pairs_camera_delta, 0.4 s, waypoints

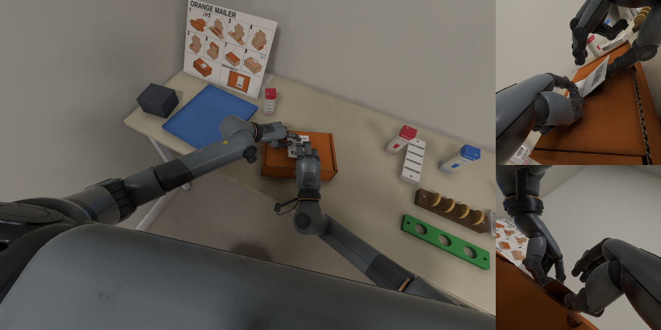R 171 -41 665, 10 -59 80, -3 -81 -59, 30, tips 17 21 123, 25 68 125, 6 68 125, -13 40 66. L 121 -69 743, 33 35 88, -86 49 13, 0, tips 35 -77 94, 30 -112 120, 6 -40 65, -13 -38 59. Base. Camera 672, 0 -50 -87

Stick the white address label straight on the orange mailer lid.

R: position x=+1 y=+8 z=-3 rotation rx=-0.4 ry=-0.1 rz=+0.1 grip=-4 thumb thumb_x=+0 thumb_y=+4 thumb_z=+0 index index_x=+0 index_y=-1 index_z=+0 middle middle_x=+0 middle_y=+0 middle_z=+0 ring ring_x=+0 ring_y=+0 ring_z=+0 | L: position x=-2 y=+9 z=+14 rotation rx=-1.4 ry=-3.1 rz=+1.7 thumb thumb_x=+0 thumb_y=+0 thumb_z=+0 index index_x=-2 index_y=+17 index_z=+5 middle middle_x=+0 middle_y=+0 middle_z=+0 ring ring_x=+0 ring_y=+0 ring_z=+0 | base forward=+0 left=+0 turn_left=+0.0
